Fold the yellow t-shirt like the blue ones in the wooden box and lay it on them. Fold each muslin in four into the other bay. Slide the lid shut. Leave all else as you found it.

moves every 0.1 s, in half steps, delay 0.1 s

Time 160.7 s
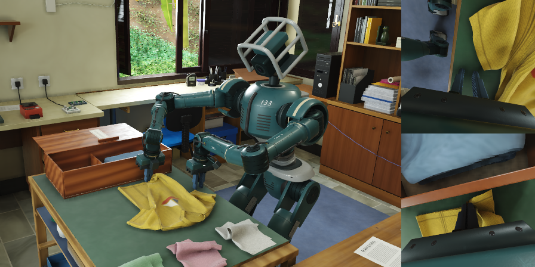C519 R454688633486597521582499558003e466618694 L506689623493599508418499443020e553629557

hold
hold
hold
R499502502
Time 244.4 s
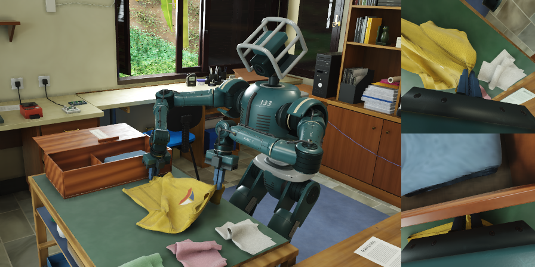C519 R458690642482595526582500557020e465616700 L523663569489598486582501443003e589616532

hold
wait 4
R503498499
R504494497
R503484495
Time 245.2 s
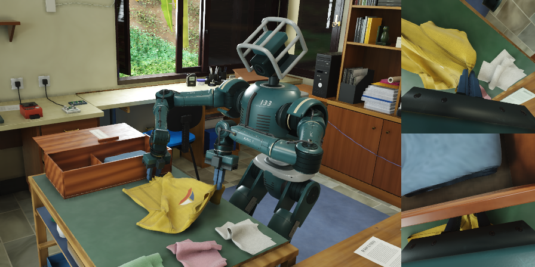C519 R459689642482595526582499557030e465616700 L523663569489598486582501443003e589616532

R505476491
R507470490
R509468491
R507468490497500501500
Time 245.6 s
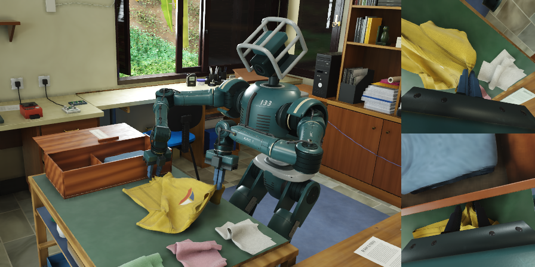C519 R460684641482595526582500558030e465613699 L523663569489598486582501443003e589616532

R507468490
R506470492500500500500
R506474492
R505480494
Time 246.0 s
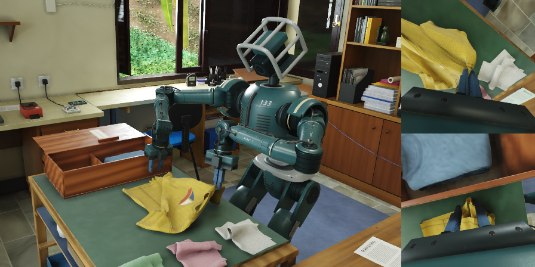C519 R461678639482595525582501558030e465611699 L523663569489598486582501443003e589616532

R504486496
hold
R501498498
hold
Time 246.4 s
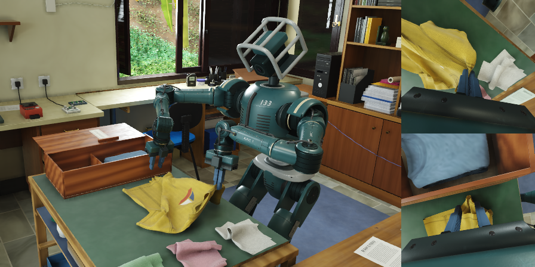C519 R462675638482595525582500558030e465610698 L523663569489598486582501443003e589616532

hold
R499504502498500499500
R496508503496500498506
R496512504496500496500
R496516504494500495508
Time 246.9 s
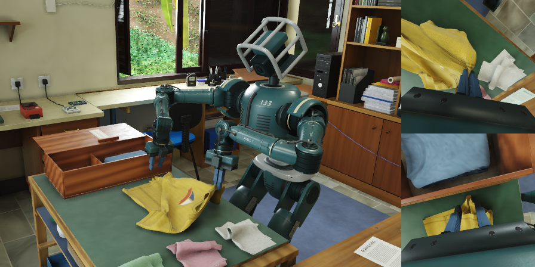C519 R461676638483596523582501558035e465611700 L523663569489598486582501443003e589616532

R496520504492500494500
R496522504491498495500
R497522505493498496500
R498522504496500496500
